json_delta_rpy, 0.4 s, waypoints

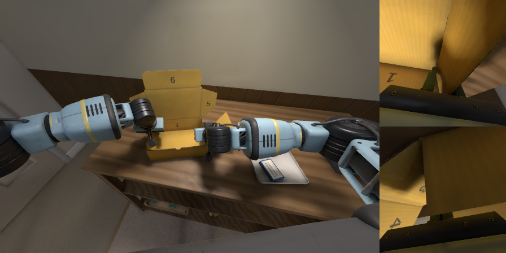R 578 -120 52, 76 1 -65, -1 100 0, 2. L 610 113 32, 41 5 -91, 1 100 6, 29. Base. Head -7 46. Camera 196 -9 481, 69 -8 -72, -12 -99 0

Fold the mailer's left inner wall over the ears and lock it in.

{"right": {"position": {"x": 0.4, "y": 1.9, "z": -9.7}, "rotation": {"roll": 0.0, "pitch": 0.7, "yaw": 0.7}, "grip": 0.03}, "left": {"position": {"x": 0.2, "y": 4.6, "z": -8.3}, "rotation": {"roll": -3.4, "pitch": 0.1, "yaw": 0.0}, "grip": 0.09}, "base": {"forward": 0.0, "left": 0.3, "turn_left": 0.0}}
